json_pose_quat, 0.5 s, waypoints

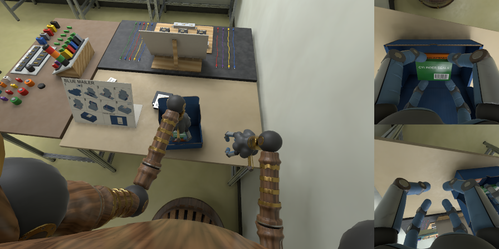R 497 -167 175, 31 28 -91, 47 78 40, 48, tips 0 -33 178, 33 0 179, 0 34 179, -34 0 179. L 549 130 120, 2 0 -100, -84 54 -2, 77, tips 0 48 178, 48 3 177, -3 -48 177, -50 -3 178. Base. Camera 100 10 1019, 49 8 -87, 16 -99 0
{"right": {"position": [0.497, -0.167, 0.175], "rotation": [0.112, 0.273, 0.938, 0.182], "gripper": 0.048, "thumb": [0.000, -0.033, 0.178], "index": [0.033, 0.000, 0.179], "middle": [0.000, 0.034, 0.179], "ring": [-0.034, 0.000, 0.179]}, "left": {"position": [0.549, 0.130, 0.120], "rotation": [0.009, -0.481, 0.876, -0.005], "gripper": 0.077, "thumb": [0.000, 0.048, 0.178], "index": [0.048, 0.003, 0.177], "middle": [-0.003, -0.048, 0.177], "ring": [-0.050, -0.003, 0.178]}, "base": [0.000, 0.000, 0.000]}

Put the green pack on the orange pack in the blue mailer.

{"right": {"rotation": [0.110, 0.274, 0.938, 0.181], "thumb": [0.000, -0.034, 0.178], "ring": [-0.034, 0.001, 0.179]}, "left": {"position": [0.572, 0.128, 0.050], "rotation": [0.009, -0.481, 0.877, -0.004], "gripper": 0.061, "thumb": [0.000, 0.039, 0.175], "index": [0.036, -0.010, 0.174], "middle": [0.008, -0.037, 0.174], "ring": [-0.035, 0.010, 0.173]}, "base": [0.000, 0.000, -0.001]}
